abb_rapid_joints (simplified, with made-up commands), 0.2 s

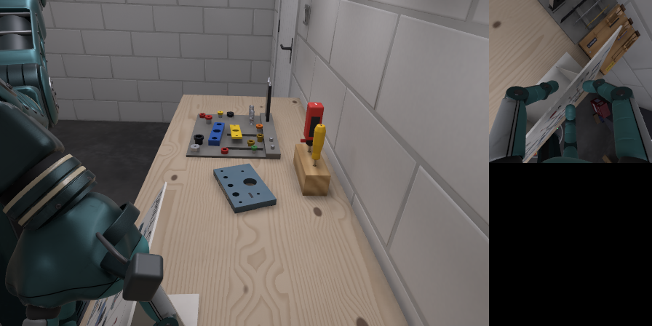R joints 65 61 53 33 -86 94, 407 -595 249, 8 -43 -90, -96 -29 5, 46, tips 0 -31 152, 27 16 152, -27 15 152. Torso joints 742. Base. Camera 514 -732 547, 4 86 -51, 100 -2 4
MoveAbsJ [65.0,61.4,53.4,33.5,-85.5,94.4], v10, fine, tool0;
g_MoveTo 45.5;
Set_thumb [0.0,-31.0,152.2];
Set_index [27.1,15.6,151.9];
Set_middle [-26.8,15.4,152.0];
Set_torso [741.5];
Set_base [0.0,0.0,0.0];

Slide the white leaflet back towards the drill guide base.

MoveAbsJ [65.0,61.0,53.0,33.5,-84.9,93.9], v30, fine, tool0;
g_MoveTo 46.0;
Set_thumb [0.0,-31.3,152.3];
Set_index [27.4,15.6,152.0];
Set_middle [-26.9,15.7,152.0];
